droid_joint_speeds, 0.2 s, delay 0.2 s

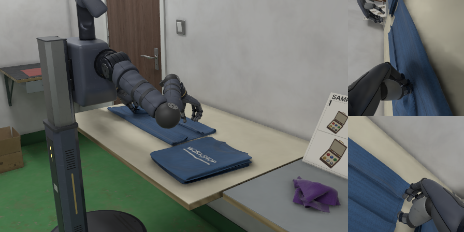R joints 10 66 -23 140 35 -80 55, 405 -268 892, -1 -1 -100, 100 0 -1, 33, tips 15 23 124, 21 70 125, 4 71 125, -13 71 122, -28 73 109. L joints 52 74 -97 142 6 -41 15, 359 180 834, 51 15 -85, -27 96 0, 0, tips 15 -43 125, 23 -54 127, 4 -45 124, -13 -48 122, -28 -49 110. Torso joints 677. Base. Camera -634 -1620 1489, 55 77 -32, 81 -58 -2

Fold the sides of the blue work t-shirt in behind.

[0.00, 0.00, 0.00, 0.00, 0.00, 0.00, 0.00, 0.66, 0.000, 0.000, 0.000, 0.000, 0.000, 0.000, 0.000, 0.000, 0.000, 0.000, 0.000, 0.000, 0.000, 0.000, 0.000, 0.00, 0.00, 0.00, 0.00, 0.00, 0.00, 0.00, 0.68, -0.001, 0.019, 0.001, -0.010, -0.020, -0.002, 0.007, -0.015, 0.000, 0.000, -0.022, 0.003, 0.006, 0.013, -0.004, 0.000, 0.000, 0.000, 0.00]
